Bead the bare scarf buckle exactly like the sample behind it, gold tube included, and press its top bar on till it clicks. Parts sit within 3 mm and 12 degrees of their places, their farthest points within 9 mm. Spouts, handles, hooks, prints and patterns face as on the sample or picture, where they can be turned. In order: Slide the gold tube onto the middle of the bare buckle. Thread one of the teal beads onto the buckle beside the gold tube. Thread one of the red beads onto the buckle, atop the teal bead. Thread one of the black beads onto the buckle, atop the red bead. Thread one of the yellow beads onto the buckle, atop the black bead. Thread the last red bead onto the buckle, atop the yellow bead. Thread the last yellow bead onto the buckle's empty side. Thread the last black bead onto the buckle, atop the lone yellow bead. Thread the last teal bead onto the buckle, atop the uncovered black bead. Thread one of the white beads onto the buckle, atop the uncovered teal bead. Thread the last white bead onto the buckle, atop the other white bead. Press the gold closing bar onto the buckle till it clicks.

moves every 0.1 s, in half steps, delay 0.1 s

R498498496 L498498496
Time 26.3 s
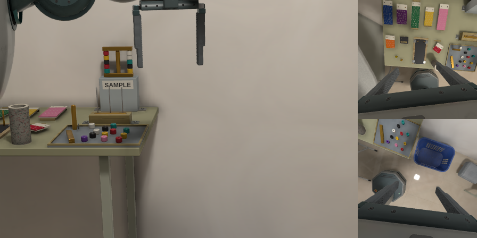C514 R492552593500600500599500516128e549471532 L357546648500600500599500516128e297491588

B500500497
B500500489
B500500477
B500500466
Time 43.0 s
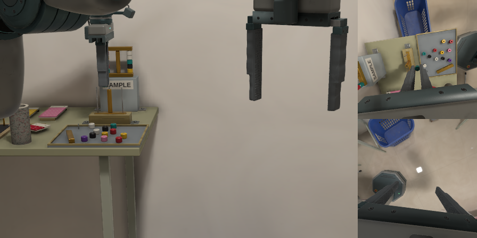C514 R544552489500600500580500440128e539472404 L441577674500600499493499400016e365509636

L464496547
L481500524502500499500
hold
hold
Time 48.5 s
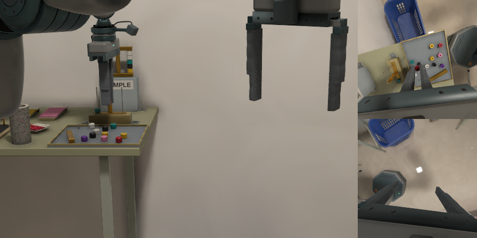C514 R544552488500600500580500440128e539472404 L445586658500600500483500402016e363513636

L454452600500486500500
L457468593500488500500
L466484575
L476496549503496501500
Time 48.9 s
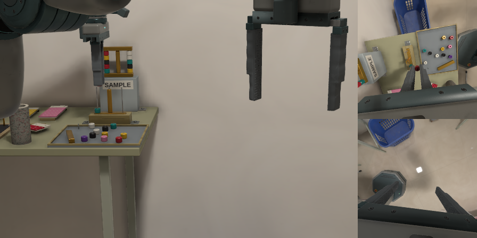C514 R544552489500600500580500440128e539472404 L438577675500600499492499400016e362509636

L487500523
hold
hold
L497498499
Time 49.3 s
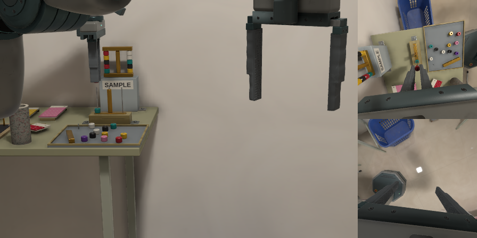C514 R544552489500600500580500440128e539472404 L435577682500600500494500400016e362509636

hold
L498504501e509496500
L499514498
L499528498
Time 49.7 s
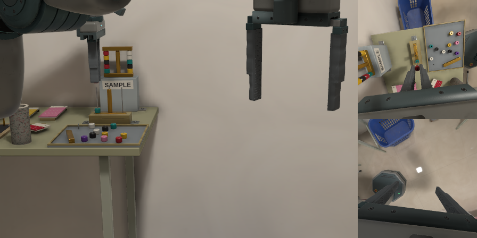C514 R544552489500600500580500440128e539472404 L435577682500600500494500400016e363509636

L497538499
L497554499
L498574501
L497578499
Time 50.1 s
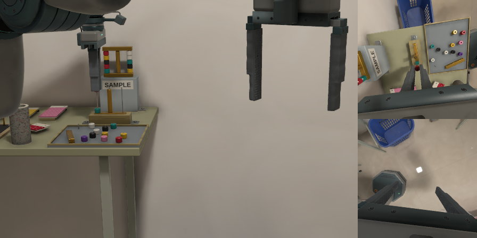C514 R544552489500600500580500440128e539472404 L435585682500600500494500400016e363511636

L497564499
L497538499
hold
L499504498
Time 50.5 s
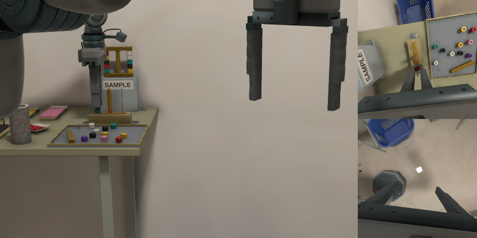C514 R544552489500600500580500440128e539472404 L435596682500600500494500400016e364518635

hold
hold
L499500498500500500510
hold
hold
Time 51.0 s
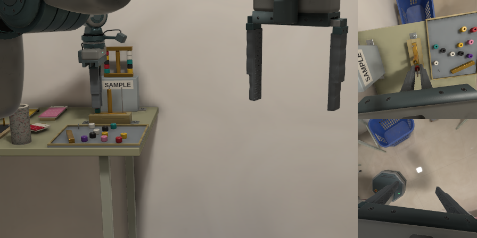C514 R544552489500600500580500440128e539472404 L435596682500600500494500400018e364518635

hold
L486492499
L468484499
L455480492
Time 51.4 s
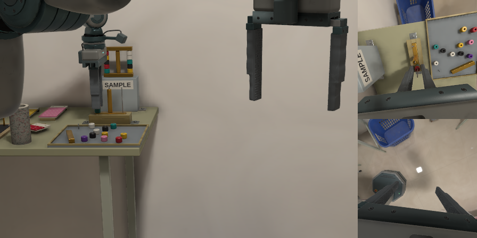C514 R544552489500600500580500440128e539472404 L435596682500600500493500400026e364518635

L451480476500498500500e442486502
L464486458500496500500e449486502
L483492443499492498500
L514504429499486498500
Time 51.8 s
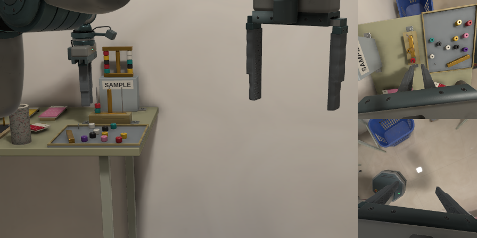C514 R544552489500600500580500440128e540471404 L427593678500600501495500400026e354516636

L544514417498478501500
L569522408498472501500
L579526410498468501500
L569532429500472500500
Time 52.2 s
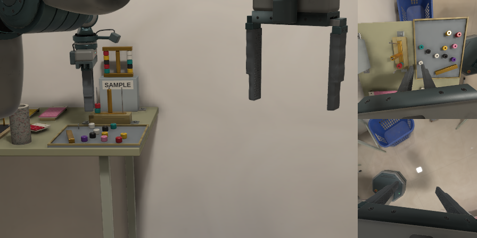C514 R544552489500600500580500440128e539472404 L434595665500600500507500400026e354517636

L543540454
L519546476499492498500e525522496
L502544492
L499530498
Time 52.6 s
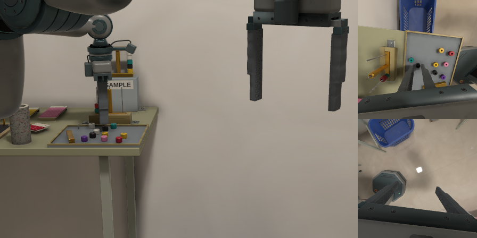C514 R544552488500600500580500440128e540472404 L443602655499600500519500402026e361522635

L497516499
hold
hold
hold
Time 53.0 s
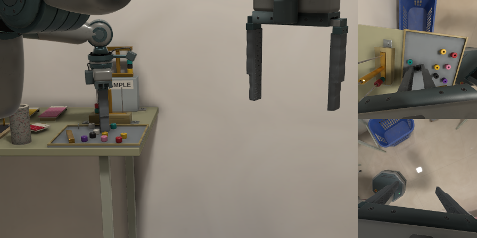C514 R544552489500600500580500440128e539472404 L443606655500600500520500402026e362524635

L498498501500500500485
hold
hold
hold
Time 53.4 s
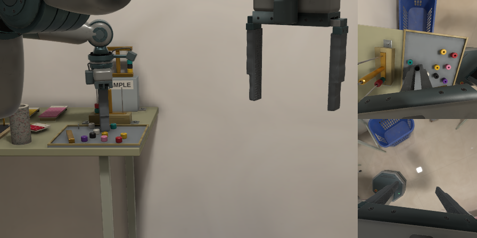C514 R544552489500600500580500440128e539472404 L443606655500600500520500402016e362524635

L497488499
L497468499500500500494
L495438507500504500500
L489408522500510500500
L483392543500518500500
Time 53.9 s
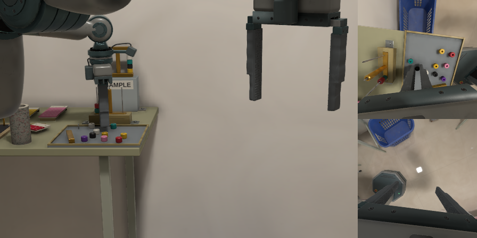C514 R544552489500600500580500440128e539472404 L443602655500600500519500402016e361521635

L478390564500524500500
L472404583500528500500e505450504
L468422597500530500500e513456502
L467448595500524500500e519470501
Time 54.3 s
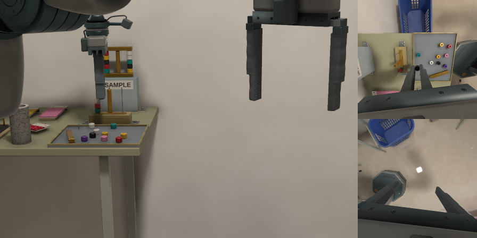C514 R544552488500600500580500440128e539472404 L440583665500600499506499400016e360512636

L471474581501516502500e521484498
L480492556503508501500e517496498
L488496529e511500499
Le507498501
